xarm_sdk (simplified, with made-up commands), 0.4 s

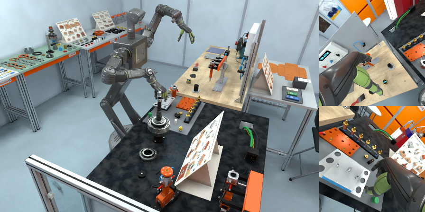R 399 -257 973, 0 0 -100, 100 -1 0, 37, tips 15 11 124, 15 83 125, 6 44 74, -10 40 66, -21 39 60. L 409 214 1281, 0 0 -100, -100 0 0, 96, tips 15 12 123, 21 -106 124, 4 -106 125, -13 -107 122, -28 -104 102. Base. Camera 938 -1598 1834, -32 78 -54, 92 40 3
right.set_servo_cartesian([398.7, -256.9, 973.1, -179.7, 0.1, 89.4])
right.set_gripper_position(330)
right.move_thumb(15.4, 10.8, 124.1)
right.move_index(15.0, 82.5, 125.4)
right.move_middle(6.0, 43.7, 74.0)
right.move_ring(-9.7, 40.4, 66.0)
right.move_little(-20.8, 39.5, 59.5)
left.set_servo_cartesian([408.8, 214.0, 1281.2, 179.9, 0.0, -90.0])
left.set_gripper_position(850)
left.move_thumb(15.0, 12.0, 123.1)
left.move_index(21.1, -105.7, 124.2)
left.move_middle(4.0, -106.2, 125.3)
left.move_ring(-12.6, -106.9, 121.5)
left.move_little(-28.1, -104.4, 102.2)
base.move(0.0, 0.0, 0.0)

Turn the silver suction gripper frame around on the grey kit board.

right.set_servo_cartesian([397.9, -256.9, 965.7, -179.5, 0.1, 88.4])
right.move_thumb(15.4, 10.7, 124.1)
right.move_index(15.5, 82.7, 125.5)
right.move_middle(6.0, 43.7, 74.1)
right.move_ring(-9.7, 40.4, 66.2)
right.move_little(-20.5, 39.5, 59.6)
left.set_servo_cartesian([408.4, 214.0, 1281.3, 179.9, -0.1, -90.0])
